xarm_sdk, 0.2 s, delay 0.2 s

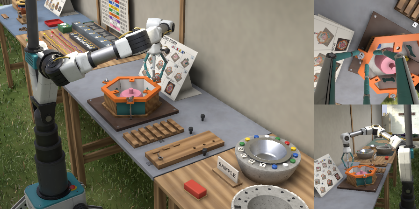R 589 -151 149, 0 0 -100, -99 12 0, 51, tips 0 -33 199, 27 16 200, -27 16 199. Base. Camera -581 -1978 1138, 48 74 -47, 84 -55 -1
arm.set_servo_cartesian([589.3, -151.3, 149.4, 179.8, -0.1, -96.8])
arm.set_gripper_position(248)
arm.move_thumb(0.0, -32.6, 199.4)
arm.move_index(27.2, 15.7, 199.5)
arm.move_middle(-27.3, 16.3, 199.5)
base.move(0.0, 0.0, 0.0)

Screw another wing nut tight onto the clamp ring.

arm.set_servo_cartesian([555.9, -152.3, 149.0, 179.9, 0.1, -86.8])
arm.set_gripper_position(244)
arm.move_thumb(0.0, -30.5, 199.5)
arm.move_index(27.5, 15.8, 199.6)
arm.move_middle(-27.9, 16.2, 199.4)
base.move(0.1, -0.2, 0.0)
